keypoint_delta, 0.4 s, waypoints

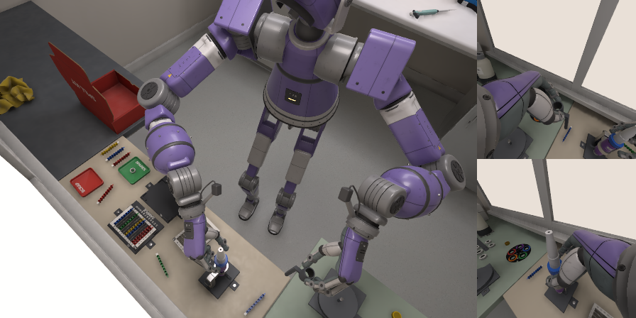R -16 771 204, 59 78 -21, -34 0 -94, 26, tips 15 18 125, 15 75 126, 6 43 74, -10 40 66. L 180 659 145, -65 75 -7, -10 0 99, 20, tips 14 -29 125, 21 -65 125, 4 -65 126, -12 -60 122. Base. Camera 1737, 3 83 55, 100 -4 0

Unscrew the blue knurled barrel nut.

R531499538459500401419499443t500500500i500500500m500500500r500500500 L500500500502500485498500515t501490498i499508498m500502500r500500500 B500500500
